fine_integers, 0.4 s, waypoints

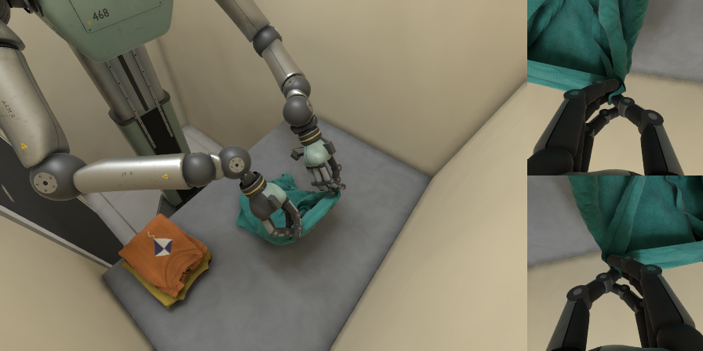R 682 -31 178, 70 9 -71, 1 99 13, 0, tips 0 -2 143, 23 -1 144, 0 13 150, -23 -6 144. L 689 153 184, 71 -8 -70, 1 99 -10, 0, tips 0 4 144, 23 -4 145, 0 -14 149, -23 4 144. Base. Camera 804 -257 785, -39 41 -82, 74 67 -2
68175,-3095,17812,771,23633,1537,0,0,-249,14333,2303,-93,14377,0,1296,15033,-2303,-580,14388,68943,15259,18393,-383,23498,-1250,0,0,351,14415,2303,-423,14455,0,-1401,14947,-2303,421,14368,0,0,0

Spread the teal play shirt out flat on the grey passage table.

70908,-3119,13718,761,23706,1557,0,0,724,13813,2303,-123,14362,0,-460,14337,-2303,-617,14299,71604,15341,14370,-313,24188,-1330,0,0,-643,13889,2303,-410,14450,0,166,14379,-2303,369,14364,21,-3,0
